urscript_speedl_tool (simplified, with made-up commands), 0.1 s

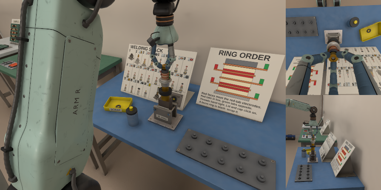R 65 267 586, 0 100 0, -42 0 91, 19, tips 0 -17 145, 15 8 146, -15 9 146. Base. Camera 559, -5 57 82, 100 8 0

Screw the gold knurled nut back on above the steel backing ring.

speedl(in_tool([-0.004, 0.000, -0.004, 0.00, 0.00, 2.04]), a=5)
rq_move(249)
set_thumb([0.000, 0.000, 0.000])
set_index([0.000, 0.000, 0.000])
set_middle([0.000, 0.000, 0.000])
set_base([0.000, 0.000, 0.00])
